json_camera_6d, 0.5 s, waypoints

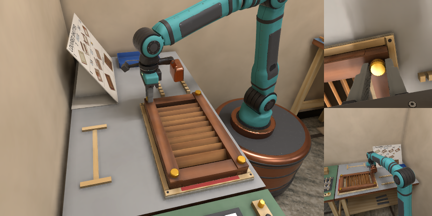R -50 -44 918, -1 78 62, -26 -60 76, 25. Camera 607, 2 -78 -62
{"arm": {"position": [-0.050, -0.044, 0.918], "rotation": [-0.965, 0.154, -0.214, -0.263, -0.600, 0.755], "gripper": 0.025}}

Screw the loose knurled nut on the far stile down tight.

{"arm": {"position": [-0.050, -0.044, 0.918], "rotation": [-0.931, -0.238, 0.277, 0.365, -0.575, 0.733], "gripper": 0.000}}
